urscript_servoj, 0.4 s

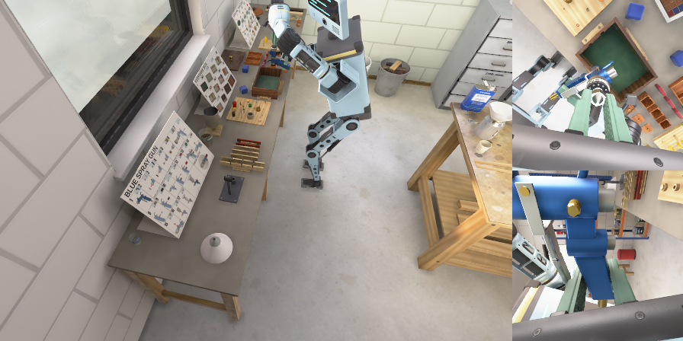R joints 44 40 -27 127 113 -54 -155, 359 -53 1046, -7 99 -8, 25 -5 -97, 28. L joints 146 -1 -93 74 122 -95 110, 438 -71 1189, 1 0 -100, 56 -83 1, 17. Torso joints 438. Base. Camera 255 1608 2079, 10 -60 -79, -98 -18 1
servoj([0.7621, 0.7006, -0.4772, 2.2185, 1.9715, -0.9414, -2.7139]) # right
rq_move(189) # right
servoj([2.5404, -0.0129, -1.6237, 1.2917, 2.1229, -1.6648, 1.9116]) # left
rq_move(215) # left
set_torso([0.438])
set_base([0.000, 0.000, 0.0000])

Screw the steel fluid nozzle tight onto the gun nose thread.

servoj([0.7621, 0.7007, -0.4763, 2.2198, 1.9710, -0.9410, -2.7169]) # right
rq_move(254) # right
servoj([2.5365, -0.0135, -1.6243, 1.2955, 2.1209, -1.6596, 1.9159]) # left
rq_move(254) # left
